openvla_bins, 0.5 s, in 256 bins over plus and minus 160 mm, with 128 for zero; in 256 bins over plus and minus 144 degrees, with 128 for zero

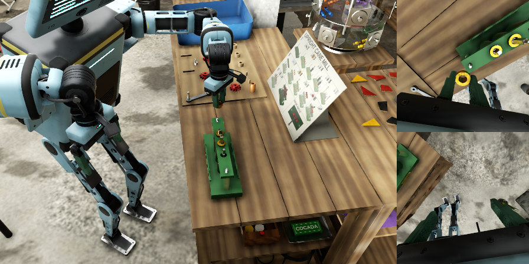R -241 53 839, 4 71 71, -47 64 -61, 110. L 77 -113 1249, 4 70 71, -65 56 -52, 28. Base. Camera 1012, -4 -71 -71

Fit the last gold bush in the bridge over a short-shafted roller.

128 128 128 128 128 128 255 132 180 52 128 128 128 0 128 128 128
